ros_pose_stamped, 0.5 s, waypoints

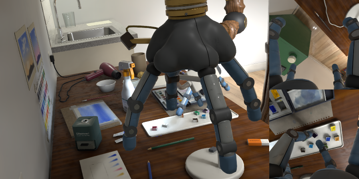R 393 72 41, 0 -1 -100, -44 90 -1, 22, tips 0 -21 179, 146 0 157, 0 21 179, -146 0 157. L 680 661 288, 0 0 -100, 0 -100 0, 195, tips 0 110 179, 110 0 179, 0 -110 179, -110 0 179. Base. Camera 848 1082 526, -17 -93 -34, -97 22 -12
right_pose: {position: {x: 0.3926, y: 0.0716, z: 0.0413}, orientation: {x: 0.227, y: -0.974, z: 0.004, w: 0.001}}
right_gripper: {position: 0.0218}
right_thumb: {thumb_x: 0.0000, thumb_y: -0.0209, thumb_z: 0.1794}
right_index: {index_x: 0.1461, index_y: 0.0000, index_z: 0.1575}
right_middle: {middle_x: -0.0001, middle_y: 0.0205, middle_z: 0.1788}
right_ring: {ring_x: -0.1462, ring_y: -0.0001, ring_z: 0.1574}
left_pose: {position: {x: 0.6800, y: 0.6614, z: 0.2884}, orientation: {x: -1.000, y: 0.000, z: 0.001, w: 0.000}}
left_gripper: {position: 0.1954}
left_thumb: {thumb_x: 0.0000, thumb_y: 0.1097, thumb_z: 0.1788}
left_index: {index_x: 0.1098, index_y: 0.0000, index_z: 0.1788}
left_middle: {middle_x: 0.0000, middle_y: -0.1098, middle_z: 0.1788}
left_ring: {ring_x: -0.1098, ring_y: 0.0000, ring_z: 0.1788}
base: {forward: 0.0000, left: 0.0000, turn_left: 0.000}

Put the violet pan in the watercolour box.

right_pose: {position: {x: 0.3910, y: 0.0711, z: 0.0262}, orientation: {x: 0.227, y: -0.974, z: 0.001, w: 0.001}}
right_gripper: {position: 0.0216}
right_thumb: {thumb_x: 0.0000, thumb_y: -0.0207, thumb_z: 0.1793}
right_index: {index_x: 0.1459, index_y: 0.0000, index_z: 0.1581}
right_middle: {middle_x: -0.0001, middle_y: 0.0204, middle_z: 0.1788}
right_ring: {ring_x: -0.1457, ring_y: -0.0001, ring_z: 0.1570}
left_pose: {position: {x: 0.6801, y: 0.6613, z: 0.2885}, orientation: {x: -1.000, y: 0.000, z: 0.001, w: 0.000}}
base: {forward: 0.0000, left: -0.0001, turn_left: 0.000}
